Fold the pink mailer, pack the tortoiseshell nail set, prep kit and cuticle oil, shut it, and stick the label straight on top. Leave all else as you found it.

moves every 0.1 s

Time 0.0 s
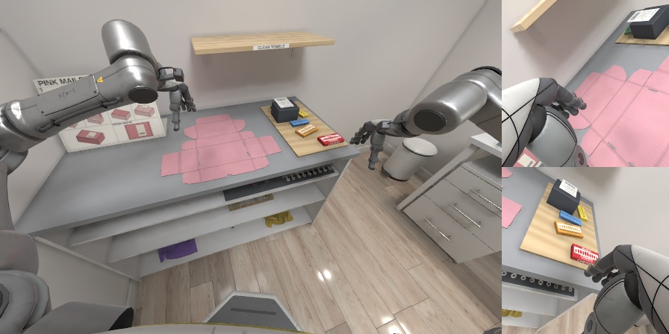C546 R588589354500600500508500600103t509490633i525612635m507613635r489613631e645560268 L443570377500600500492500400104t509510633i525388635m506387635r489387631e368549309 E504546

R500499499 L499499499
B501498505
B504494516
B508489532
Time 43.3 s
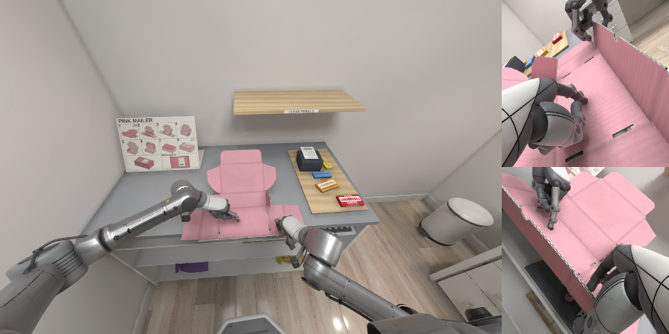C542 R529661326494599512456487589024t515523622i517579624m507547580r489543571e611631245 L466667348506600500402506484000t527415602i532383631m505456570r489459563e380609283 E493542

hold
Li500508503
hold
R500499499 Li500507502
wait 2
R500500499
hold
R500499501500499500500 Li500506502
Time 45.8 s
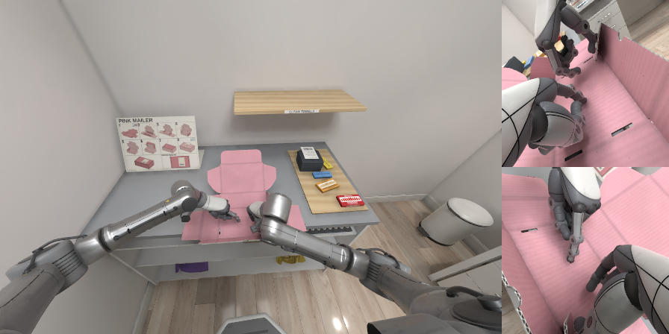C542 R504661338507599489448513584023t515524622i517579624m507547580r489543571e589632285 L467667348506600500401506485000t527415602i531381631m505456570r489459563e380609283 E493542

hold
Rt500499500
R504496503502499502500
R515488512507495505500
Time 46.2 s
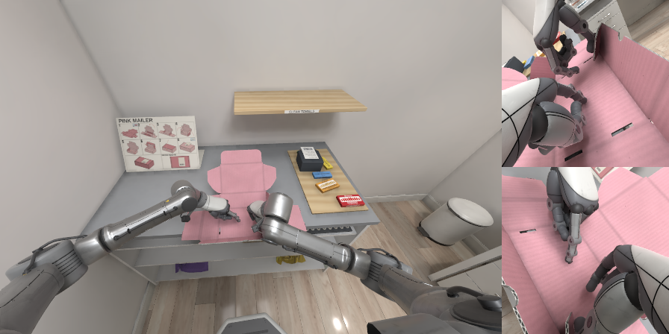C542 R504659340505599491447510584023t515523622i517579624m507547580r489543571e590631285 L467667348506600500401506484000t527415602i531381631m505456570r489459563e380609283 E493542

R529483517512493508500 Li500507502
R543485515514496510500e552483473
R552492509514499510500e555484458
R557498501513501510500
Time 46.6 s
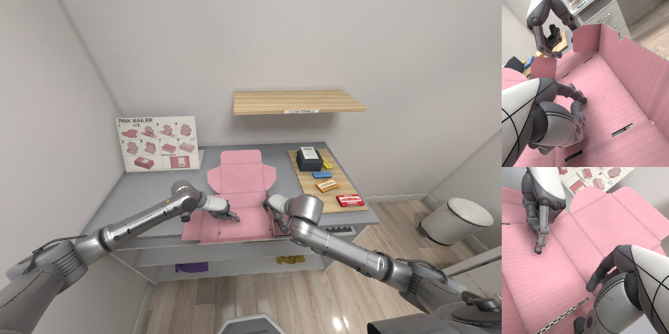C542 R521655346493599510442487581024t515523622i517579624m507547580r489543571e609625275 L467667348506600500401506484000t527415602i531382631m505456570r489459563e380609282 E493542

R557504493513503509500
R555510483512506508500
R550516477511507506500
R545521476509507505500 Li499507502
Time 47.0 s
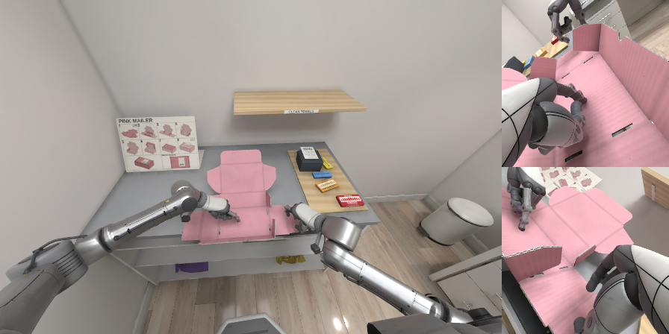C542 R542659340484595527451469581024t515523622i517579624m507547580r489543571e622621246 L466667348506600500401506484000t527415602i531381631m505456570r489459563e380609283 E493542

R535526481507506504500
R519531490504504502500
R506529497502502501500 Li500508503
R500517500
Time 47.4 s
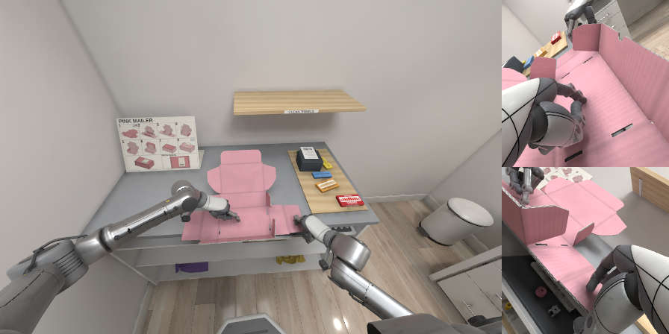C542 R549669337482593532455463581024t515523622i517579624m507547580r489543571e619624229 L466667348506600500401506484000t527415602i531381630m505456570r489459563e380609283 E493542

hold
hold
Ri500499501
R500502502 Li499507503
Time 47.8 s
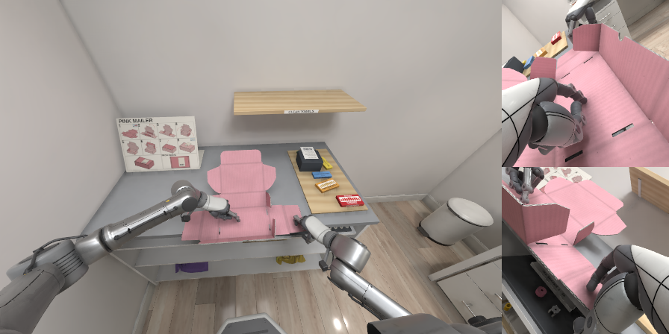C542 R549670337481593533456462581024t515523622i517580623m507547580r489543571e618624228 L467667348506600500401506484000t527415602i531382631m505456570r489459563e380609283 E493542

R499502507
R498502511
R498502514
R497496513499500499500
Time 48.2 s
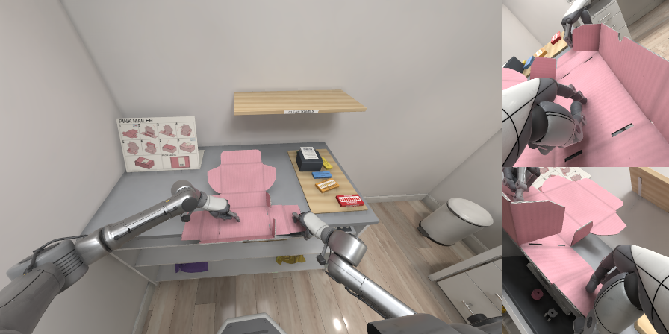C542 R549669342482593533456462581023t515523622i517577623m507547580r489543571e618625232 L467667348506600500401506484000t527415602i531381631m505456570r489459563e380609283 E493542

R496480508499499499500i499503502
R493464503499496499500
R489457500498492499500i500501500
R482459499496487498500i500500499
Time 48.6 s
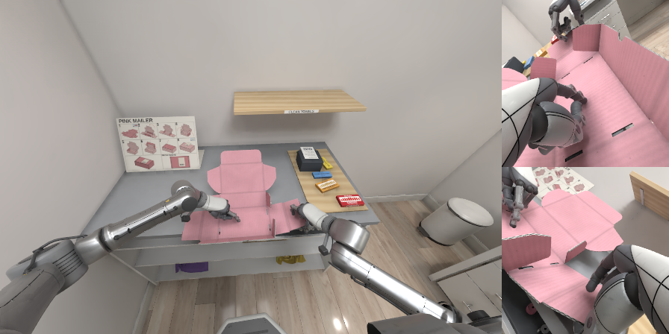C542 R545656343481594530449465578025t515522622i517579624m507547580r489543571e625619241 L467667348506600500401506485000t527415602i531381631m505456570r489459563e380609283 E493542

R476463498495484497500
R471466496495482496500
R467468495494482495500
R464472495494482495500t500501499
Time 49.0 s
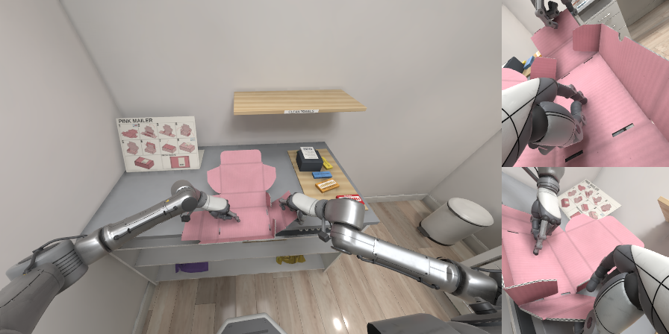C542 R533643341481597518429474566025t515522623i517579623m507547580r489543571e633605263 L466667348506600500401506485000t527415602i531382631m505456570r489459563e380609283 E493542

R460478495495482495500 Li499507502
R457484494495484494500
R454489494495486494500t500502500
R454495494495488493500
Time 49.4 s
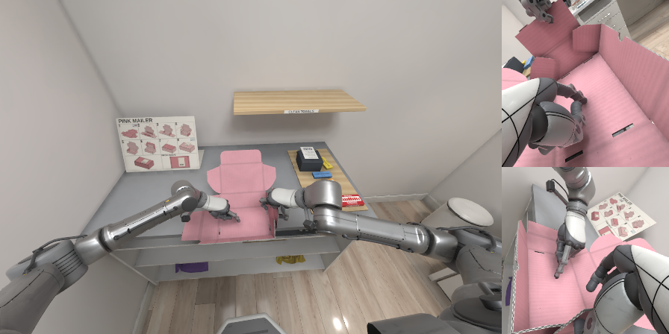C542 R516638338487599508415485550026t515521622i517579623m507547580r489543571e626600286 L467667348506600500401506485000t527415602i531382631m505456570r489459563e380609283 E493542

R454501495495491493500
R455506495496495494500
R456512496497498495500t501505499
R464514497498499495500t501505499
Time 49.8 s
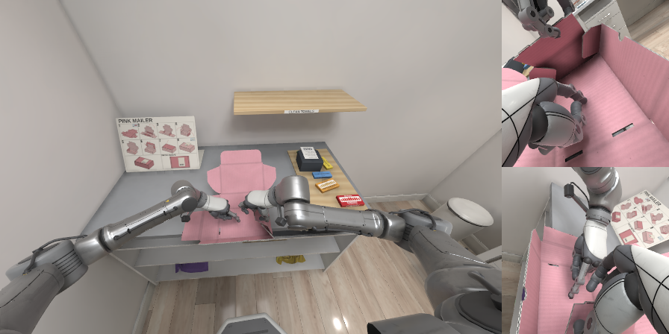C542 R498641337496600502410495544026t515521622i517579623m507547580r489543571e609605302 L467667348506600500401506485000t527415602i531382631m505456570r489459563e380609283 E493542

R480508498t501505499 Li499506502
Rt501505499
hold
Li499507503
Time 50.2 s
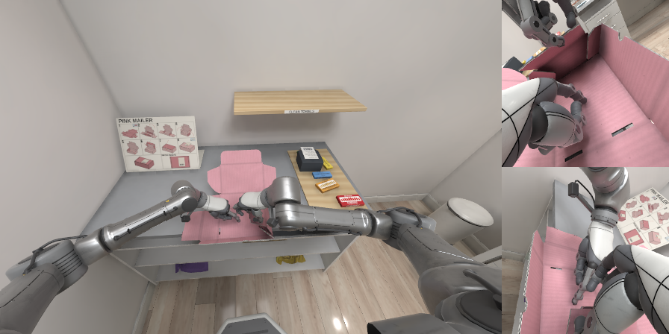C542 R495643336497600501410497544022t515524621i517579623m507547580r489543571e604608305 L467667348506600500401506485000t527415602i531381631m505456570r489459563e380609283 E493542

Rt500502500
R501491500500501500500
R504474501500502500500t500501501 Li499507502
R505467503499506500500t500500501
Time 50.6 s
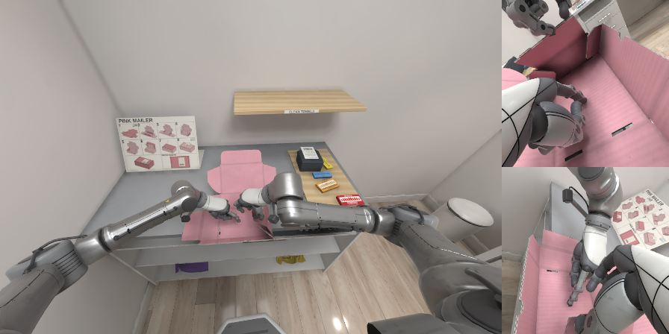C542 R496636337497600501411497546022t515525622i517579623m507547580r489543571e604606306 L467667348506600500401506485000t527415602i531381631m505456570r489459563e380609283 E493542

R505476506499512500500
R502490509499516499500t500499500 L497499497500499503500
R501502511499518498500t500498500 L492486494500499502500
R500510511499519498500 L482478493500498500500i500507502
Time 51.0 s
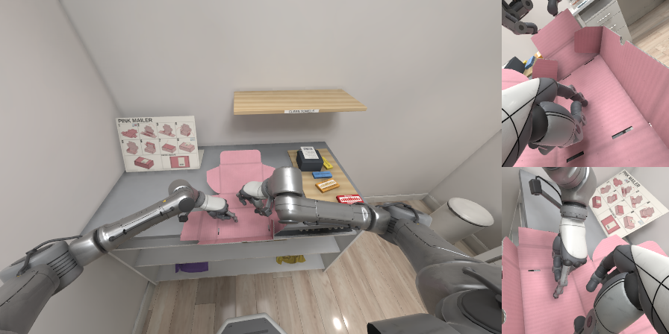C542 R497632340498600500422499562023t515524622i517579623m507547580r489543571e601606308 L465665347506600500401506484000t527415602i530386633m505456570r489459563e378608281 E493542

R499517510500519498500 L469477494500498498500i501499500
R499528509500516499500 L457485496498498496500i501495498
R500540508500512499500e492520485 L447492499497499495500i501494498
R502548507500508499500 L443498501497499495500
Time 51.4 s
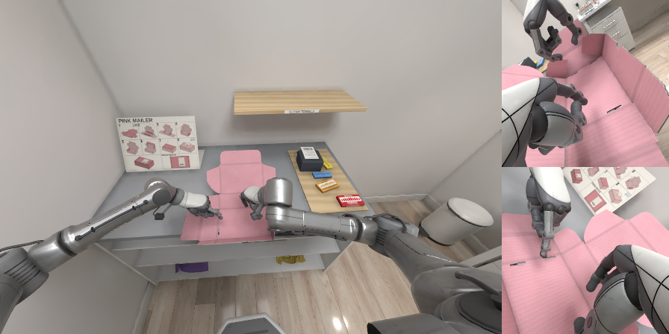C542 R497646345500600499439501580024t515523622i517579623m507547580r489543571e597614304 L446658346512599498402511481000t527415602i531383631m505456570r489459563e368601275 E493542

R502550506501506500500 L443499502497499495500
R502546504501504500500 L447500510495499495500i500499500
R502539502501503500500 L454502524493499496500
R502531501501502500500 L465504539492499497500
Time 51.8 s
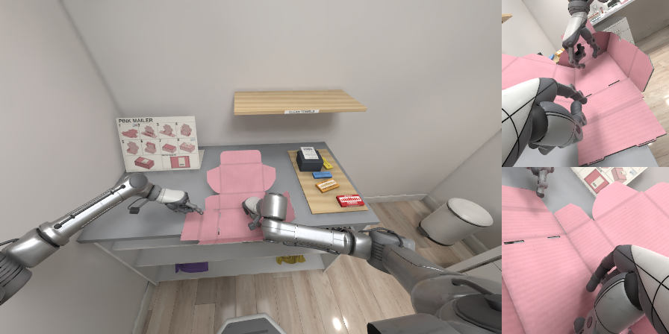C542 R498664347500600499444501583024t515523622i517579623m507547580r489543571e595622296 L426659352519598491404517479000t527415602i531381631m505456570r489459563e364597272 E493542

R502523501 L478505550491499498500
R501514500 L492512549491500498500
L505524541492500499500
L510527526494500500500
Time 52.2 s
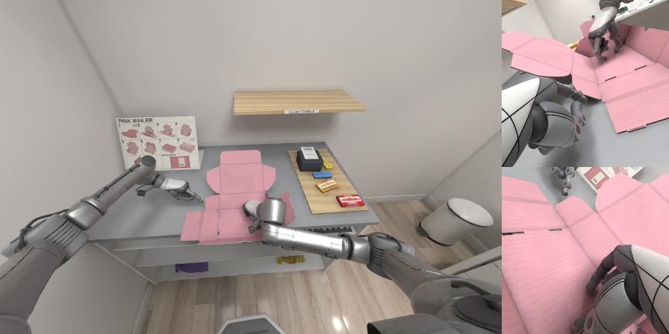C542 R498667347500600500445500583024t515523621i517578622m507547580r489543571e594624293 L423666370524595479405519476000t527415602i531381631m505456570r489459563e380597293 E493542

R501506498i500501502 L507515512
hold
L501499499
Rt500500501 L501500499
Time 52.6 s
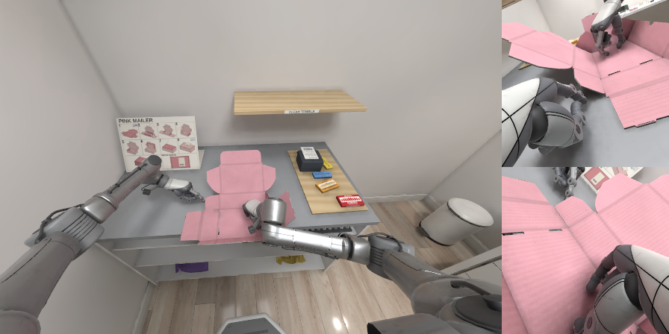C542 R498667348500600500445500583024t515523622i517578622m507547580r489543571e594624293 L424668372523595478405517476000t527415602i531381631m505456570r489459563e386598298 E493542

Ri500502502e497504497
Rt500500502i499502503e491514487
Re486522478
Ri499503503e484521477
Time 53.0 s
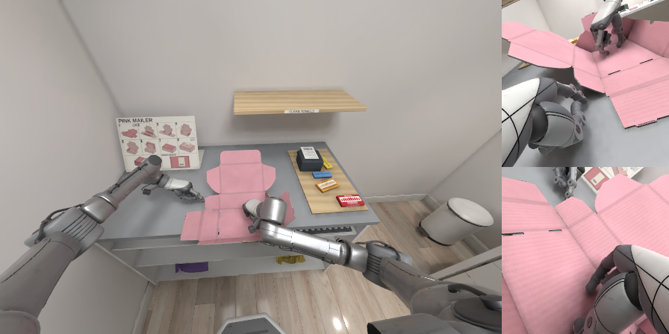C542 R498667347499600500445499583023t515523622i517578623m507547580r489543571e591628289 L424668372523595478404517476000t527415602i531381631m505456570r489459563e386598298 E493542

hold
hold
hold
Ri499504502 L510491491501500502500
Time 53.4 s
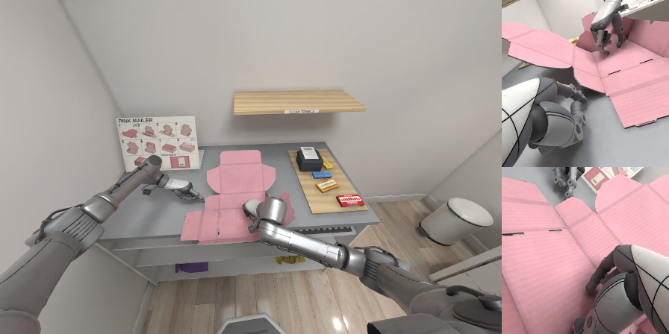C542 R498667347499600500445499583023t515523622i517578623m507547580r489543571e589631286 L424668372522595478404517476000t527415602i531381631m505456570r489459563e386598298 E493542

L518483482503500503500
L520479475506500503500e467499470
Ri499505502 L521479473508499502500
L525481474511499503500
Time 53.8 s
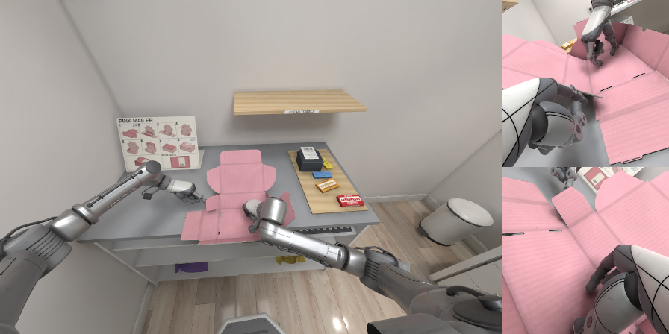C542 R498667348500600500445500583023t515523622i517578623m507547580r489543571e590631286 L432660363518598488404515476000t527415602i531383632m505456570r489459563e374597287 E493542

L527483478512499503500i501496498
Rt500499500 L531487485511499502500
Ri499505502 L534492493509499501500
L534499502506499501500
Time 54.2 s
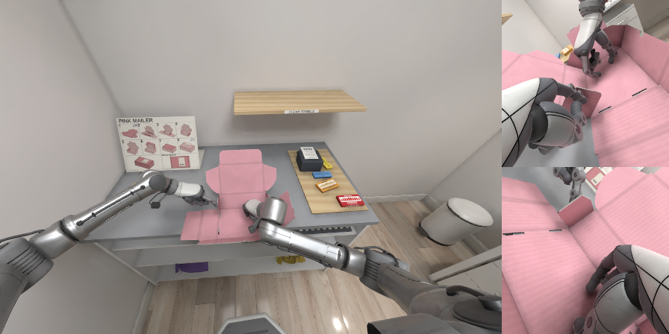C542 R498667348499600500444499583023t515523622i517578623m507547580r489543571e589631286 L442656358515599502404515477000t527415602i531382631m505456570r489459563e369598279 E493542

L533505509
L530512514
Rt500499501 L525516516
Ri499506503 L514511511
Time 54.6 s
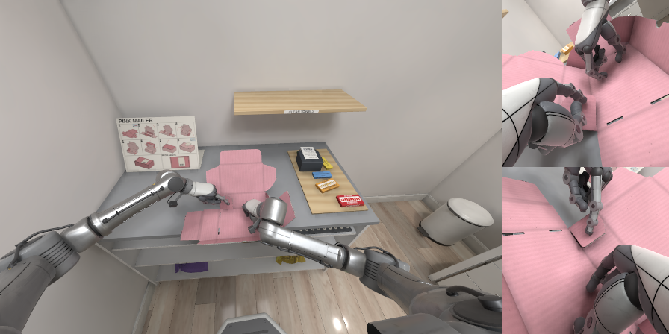C542 R498667348499600500445499583023t515523622i517578623m507547580r489543571e589631286 L455661364514599503404515477000t527415602i532380630m505456570r489459563e377603285 E493542

Li500499500
L500500500
Li499500501
Rt500498501 L498498498
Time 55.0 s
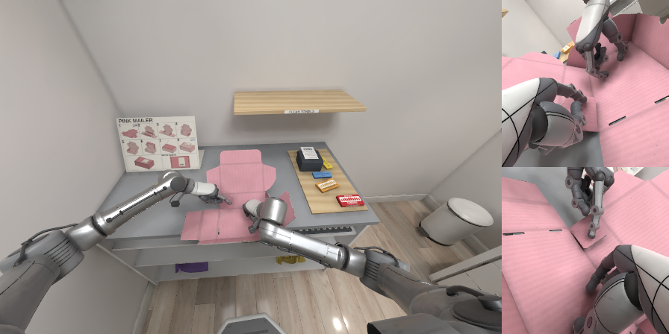C542 R498667348499600501445499583023t515523622i517578623m507547580r489543571e589631286 L456661364514599504404515477000t527415602i532380631m505456570r489459563e378604286 E493542

L487490490i499501501
Ri499507503 L473483481i499499500
L461485480499500500500i500499499
L457493482498501499500i500501500
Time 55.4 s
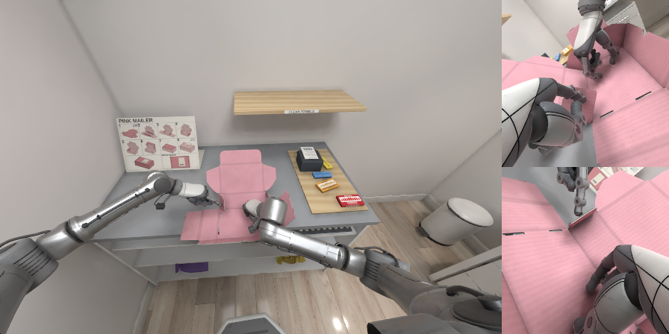C542 R498667348499600501445499583023t515523622i517578623m507547580r489543571e589631286 L446656359514599504404515477000t527415602i531379631m505456570r489459563e370600280 E493542

L458501477499502500500i500502500e475487475
L463506468503503501500
L470506459506503501500i500501500
L476505454507503501500
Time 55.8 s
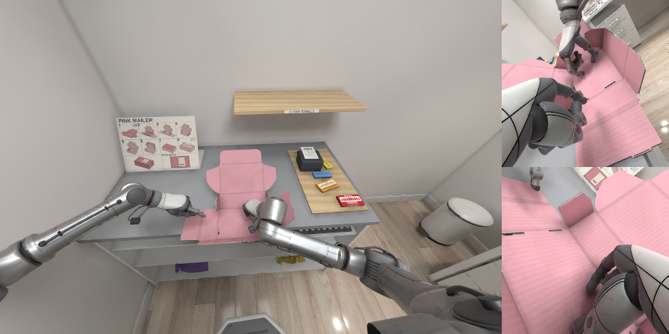C542 R498667348499600500445499583023t515523622i517578623m507547580r489543571e590631286 L429658344514599508403515481000t527415602i531381631m505456570r489459563e359596265 E493542

Ri499508503 L483503451508503502500
L488502449509502502500
L492503448509501502500
Rt500497501 L497506451509501501500
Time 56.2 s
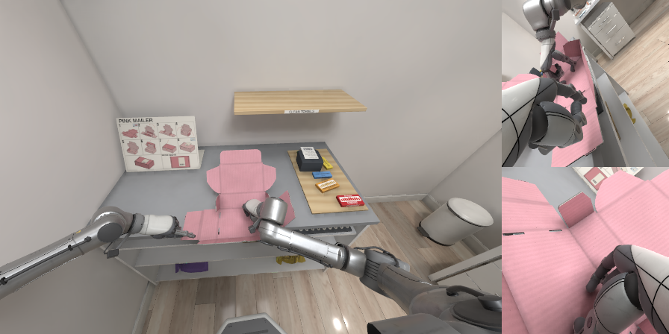C542 R498667348499600501445499583023t515523622i517578623m507547580r489543571e590631286 L424659324511597521402514485000t527415602i531381631m505456570r489459563e350590244 E493542

L514515464508501501500
L529522478506500501500
L525516490
Ri499508504 L511506497501500500500
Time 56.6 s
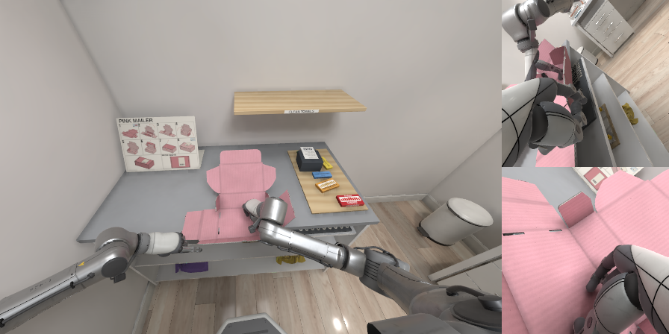C542 R498667348499600500445499583024t515523622i517579623m507547580r489543571e589631286 L432665316510595528402515487000t527415602i531381631m505456570r489459563e352597234 E493542

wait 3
Ri499509503
hold
L501500500
Ri499510503
L501500500
hold
hold
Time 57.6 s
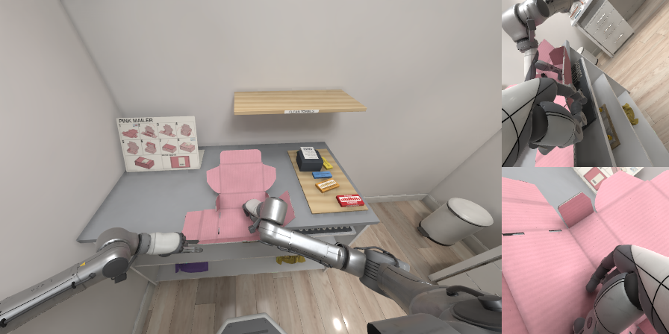C542 R498667348499600501445499583024t515522622i517578623m507547580r489543571e589631286 L432666316511595528402515487000t527415602i531381631m505456570r489459563e352597234 E493542

L501492512499500500500
L501485525498500500500
L504482533495501499500
Rt500498501 L508484532491502499500
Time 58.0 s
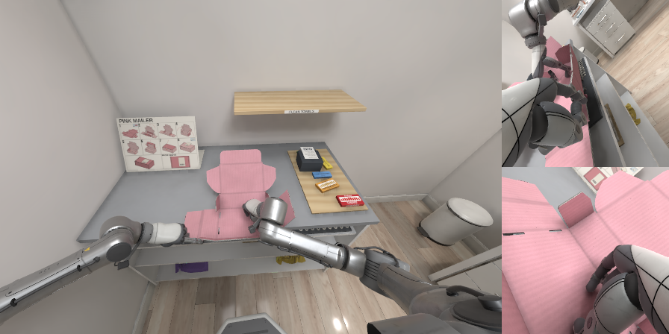C542 R498667348499600501445499583024t515522622i517579623m507547580r489543571e589631287 L432662323511596526402515487000t527415602i531381631m505456570r489459563e353596243 E493542

L516486530488502499500
L522488527487501498500
Ri499510503 L528492519489501498500
L532495511491501499500
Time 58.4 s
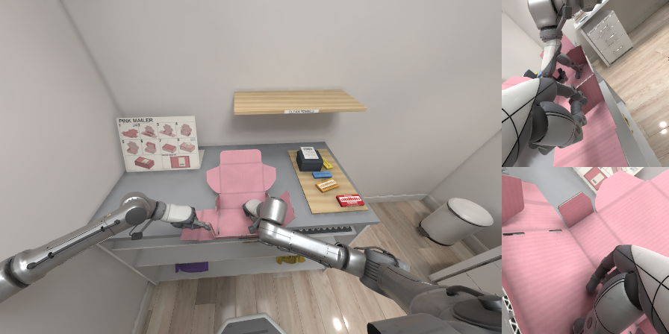C542 R498667348499600501445499583024t515522622i517579623m507547580r489543571e589631286 L441657334514599508402515487000t527415602i531383631m505456570r489459563e358598261 E493542

L535500502494501499500i500498499
L534505494i500497499
L531510487
Rt500499501 L526513484
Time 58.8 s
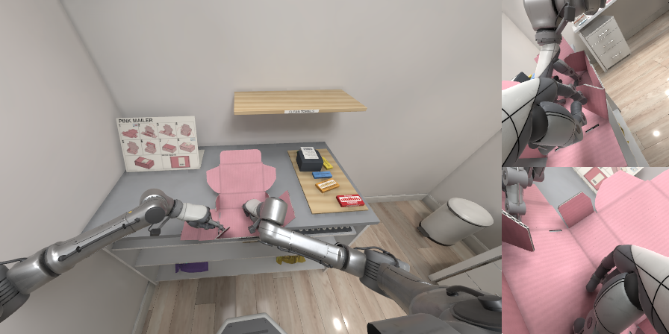C542 R498667348499600501445499583024t515522622i517579623m507547580r489543571e589631286 L453658333515599502402515487000t527415602i531382631m505456570r489459563e364603266 E493542

L516509489i500498499
L506504496
L501501499500500500500
Li501500500
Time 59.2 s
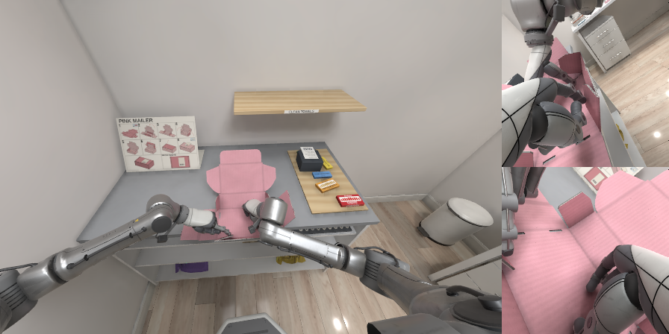C542 R498667348499600501445499583024t515523622i517579623m507547580r489543571e589631286 L458661330515599503402515487000t527415602i530380630m505456570r489459563e366607266 E493542

hold
Li501501501
L499499501
L488493507
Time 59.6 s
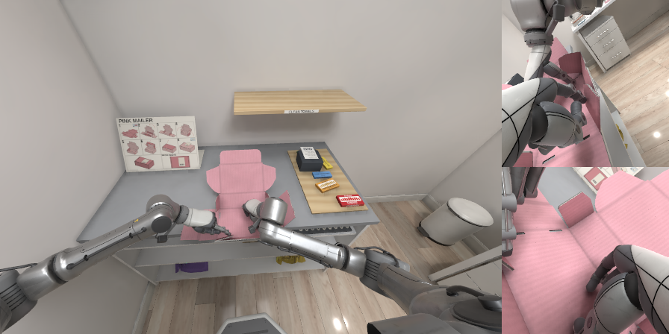C542 R498667348499600501445499583024t515523622i517579623m507547580r489543571e589631286 L458661330515599502402515487000t527415602i531380631m505456570r489459563e366607266 E493542

L475486515i501501501
L463486516501500500500
L458491511502499501500i500501500
L462494508497496502500
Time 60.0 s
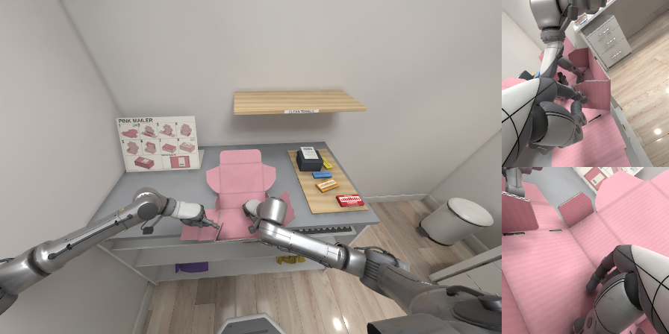C542 R498667348499600500445499583024t515522622i517579623m507547580r489543571e589631286 L447657335515599504402515487000t527415602i532381632m505456570r489459563e360599264 E493542

R501506499 L470493510490493502500
R500494498499498499500 L479489509486490501500
R498478497499496499500 L485486506487489499500
R497464496500494500500i499503501 L488483501488488498500
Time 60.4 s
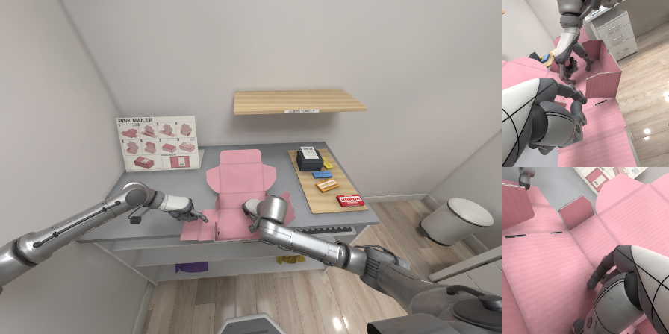C542 R498665347500600500443500582029t515522623i516586626m507547580r489543571e590630287 L435653338513599492404511474000t527415602i531381631m505456570r489459563e358593265 E493542

R498457494500492500500t500501499i500493498 L490481497488487497500
R499461492501488501500i501491497 L492480495488487497500
R500466492501485502500 L493481496489488497500
R501470492501483502500 L496487498492492497500
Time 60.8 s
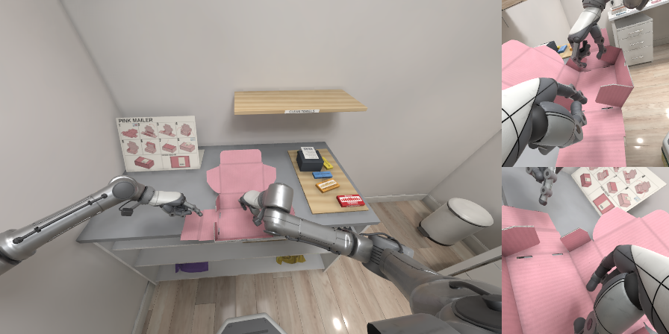C542 R497648344499600501430498572024t515523622i517580624m507547580r489543571e594624294 L431645336521595477412509454000t527415602i531381631m505456570r489459563e355588263 E493542

R501472492502483502500 L498494499
R501481493501488502500
hold
hold
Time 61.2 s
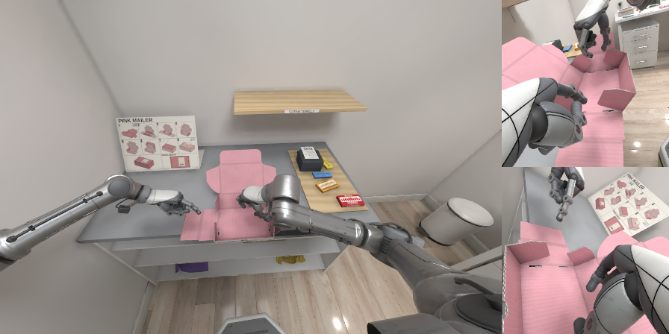C542 R497640342496600503420495559024t515522622i517579623m507547580r489543571e598618298 L430644336523594474413508451000t527415602i531381631m505456570r489459563e354587263 E493542

L501499499
hold
hold
R501499500
L502499498
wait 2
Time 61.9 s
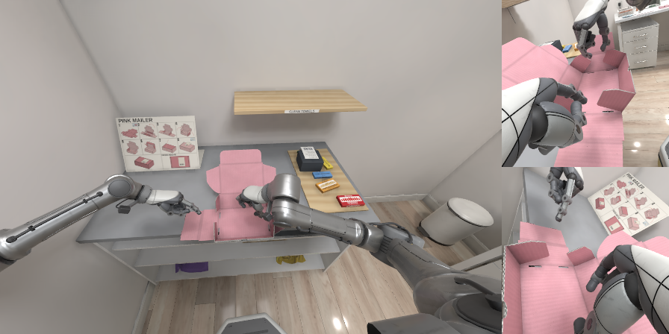C542 R497640342496600502420495559024t515522622i517579623m507547580r489543571e598618298 L431643336523594475413508451000t527415602i531381631m505456570r489459563e354587263 E493542

hold
Lt500501501
Lt497512514i496501501m501500501r500500501
Lt491536529i491503502m501499504r500500502
Lt486567533i489505503m501497507r500499505
Lt485581520i490506503m501498506r500498507
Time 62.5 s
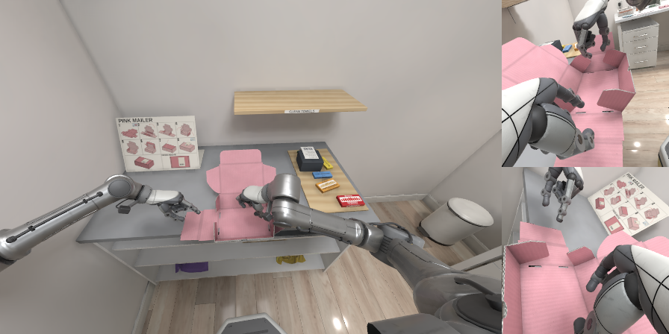C542 R497640342496600502420495559024t515522622i517579623m507547580r489543571e598618298 L431643336523594475413508451024t517460634i522384633m506454575r489459566e354587263 E493542

Lt490558506i493504502m500499506r500498506
Lt495535497m500499505
Lt498515496
hold
